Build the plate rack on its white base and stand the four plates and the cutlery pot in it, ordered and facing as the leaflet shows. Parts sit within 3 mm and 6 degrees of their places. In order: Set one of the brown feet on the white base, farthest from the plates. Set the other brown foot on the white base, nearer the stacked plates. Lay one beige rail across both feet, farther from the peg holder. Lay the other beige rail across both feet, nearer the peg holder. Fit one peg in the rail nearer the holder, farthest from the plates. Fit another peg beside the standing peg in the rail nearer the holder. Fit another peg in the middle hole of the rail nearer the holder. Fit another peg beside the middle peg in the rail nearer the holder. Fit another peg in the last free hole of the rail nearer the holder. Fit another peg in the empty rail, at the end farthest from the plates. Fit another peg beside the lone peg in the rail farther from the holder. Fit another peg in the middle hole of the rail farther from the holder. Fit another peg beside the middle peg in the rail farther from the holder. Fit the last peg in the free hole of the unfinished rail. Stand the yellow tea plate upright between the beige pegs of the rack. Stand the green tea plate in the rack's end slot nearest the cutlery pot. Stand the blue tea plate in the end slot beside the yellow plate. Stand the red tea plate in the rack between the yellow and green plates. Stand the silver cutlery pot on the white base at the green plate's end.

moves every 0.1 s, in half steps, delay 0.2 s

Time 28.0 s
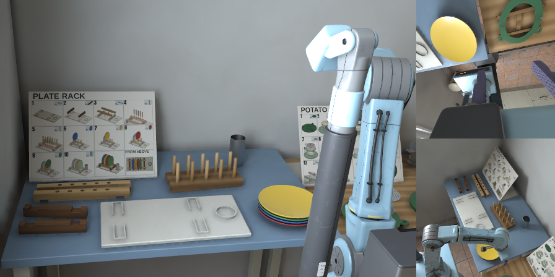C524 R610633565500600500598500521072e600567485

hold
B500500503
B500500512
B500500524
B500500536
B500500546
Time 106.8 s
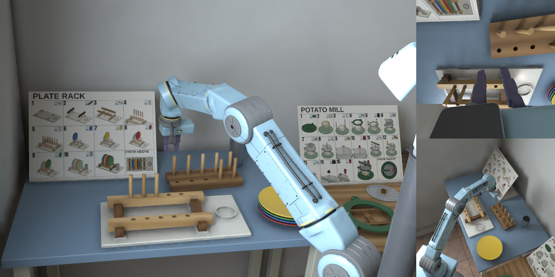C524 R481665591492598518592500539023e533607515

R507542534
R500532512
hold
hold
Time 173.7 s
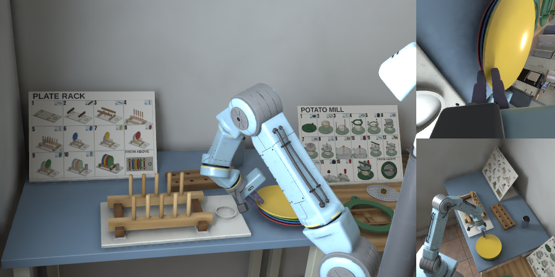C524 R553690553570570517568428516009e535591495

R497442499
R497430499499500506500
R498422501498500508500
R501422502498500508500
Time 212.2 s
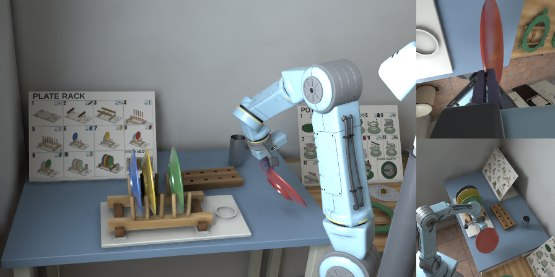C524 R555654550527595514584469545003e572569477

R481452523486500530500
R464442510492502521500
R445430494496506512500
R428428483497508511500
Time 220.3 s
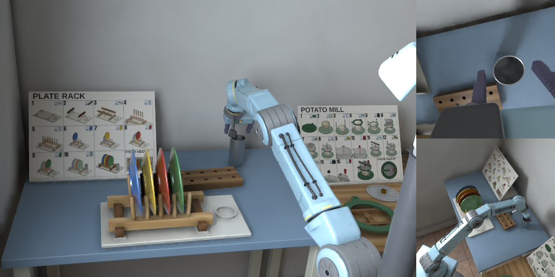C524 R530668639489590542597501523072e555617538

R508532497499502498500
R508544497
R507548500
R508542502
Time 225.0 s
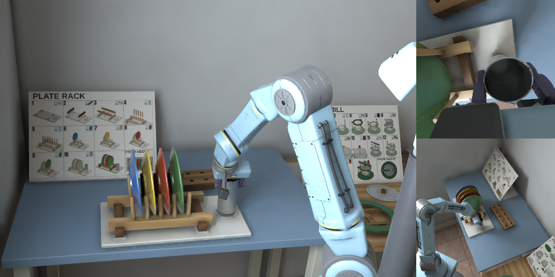C524 R521674548490590542597501523057e554573473

R500512500
R500512500
R500510500
R500508500
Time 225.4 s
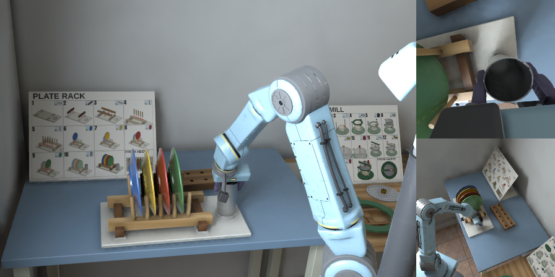C524 R521677548489590541597501523057e553574474

R500506500
hold
hold
R500500500500500500500
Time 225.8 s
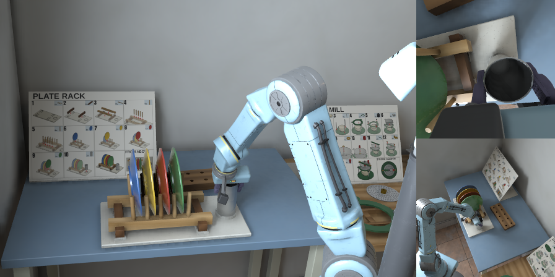C524 R521677548490590542597500523057e552574474

hold
hold
hold
R500500500500500500515
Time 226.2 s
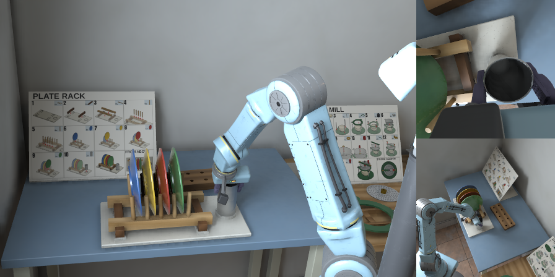C524 R521677548490590542597500523057e552574474

hold
hold
hold
R498494501
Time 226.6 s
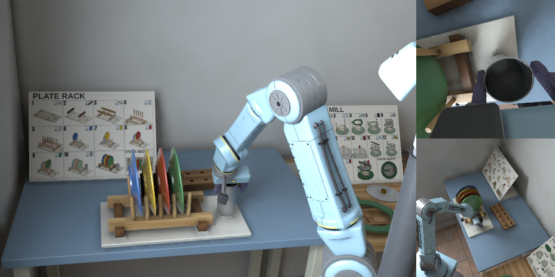C524 R521677548490590542597500523072e552574474

R494480499498500501500
R492460498
R496434498
R506424499496496498500
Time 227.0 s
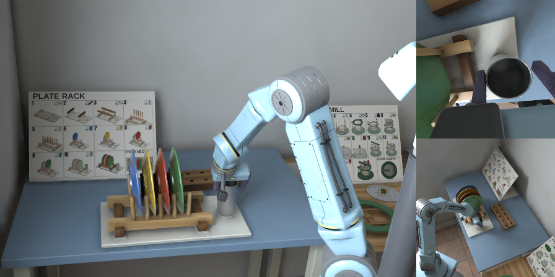C524 R519671548489590541597501523072e554573473

R529440501490486495500
R548460506485478491500
R556478503482476490500
R556488503480474491500
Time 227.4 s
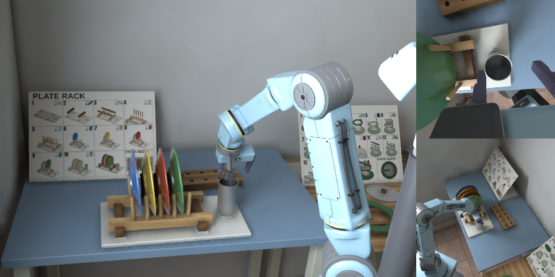C524 R525660549490593534595499532072e566569471

R557492505479474489500
R556492503481474488500
R558492502481474488500
R559490504482476490500
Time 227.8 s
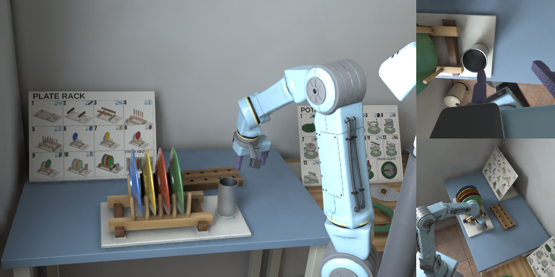C524 R539657549493598516585498552072e571568474

R556492503482476490500
R549492503483478492500
R536494501487484494500
R524496501492490495500
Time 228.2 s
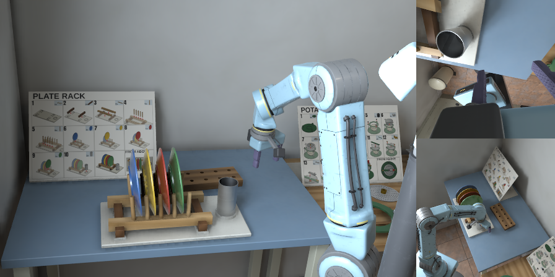C524 R551655550498600502575500566072e573569478

hold
hold
hold
hold
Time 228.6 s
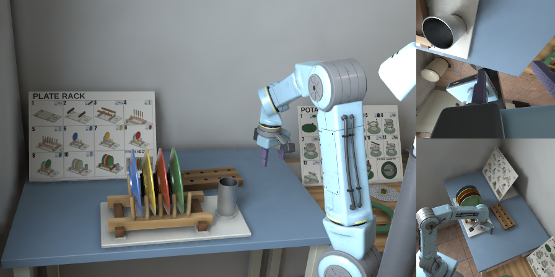C524 R553655550499600500573500569072e573569479

hold
hold
hold
hold
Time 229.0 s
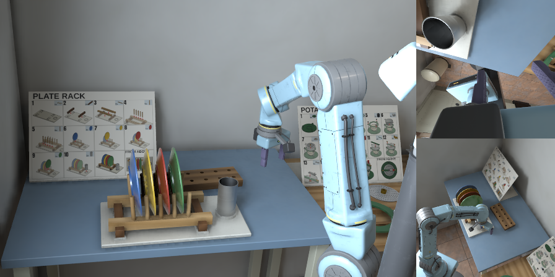C524 R553655550500600500573500568072e573569479

hold
hold
hold
hold
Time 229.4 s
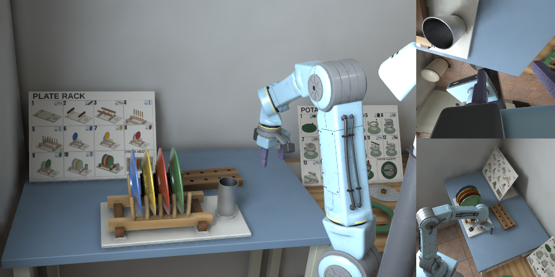C524 R553655550500600500573500568072e573569479

done
